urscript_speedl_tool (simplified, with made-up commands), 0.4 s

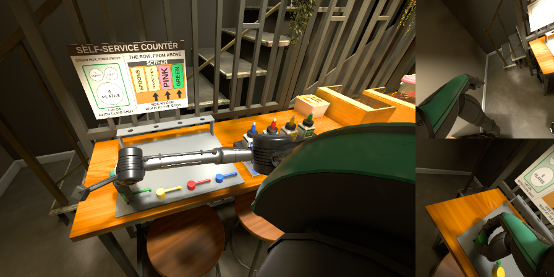R -245 470 342, -1 100 0, -67 0 74, 20, tips 15 29 124, 24 64 126, 6 64 125, -9 41 57, -21 41 52. L -492 -14 -126, 0 100 0, 71 0 -71, 96, tips 15 12 123, 21 -106 124, 4 -106 125, -13 -107 122, -28 -104 102. Base. Head -45 36. Camera 523, 1 59 81, 100 -1 0

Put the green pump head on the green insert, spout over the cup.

right: speedl(in_tool([-0.189, -0.075, -0.062, 0.01, 0.01, 0.41]), a=5)
right: rq_move(242)
right: set_thumb([0.002, 0.007, -0.005])
right: set_index([-0.001, -0.006, -0.003])
right: set_middle([-0.002, -0.004, -0.002])
right: set_ring([-0.001, 0.006, -0.004])
right: set_little([-0.001, 0.002, -0.002])
left: speedl(in_tool([0.000, 0.000, 0.000, 0.00, 0.00, 0.00]), a=5)
left: rq_move(0)
left: set_thumb([0.000, 0.000, 0.000])
left: set_index([0.000, 0.000, 0.000])
left: set_middle([0.000, 0.000, 0.000])
left: set_ring([0.000, 0.000, 0.000])
left: set_little([0.000, 0.000, 0.000])
set_base([0.000, 0.000, 0.000])
set_head([0.00, 0.00])
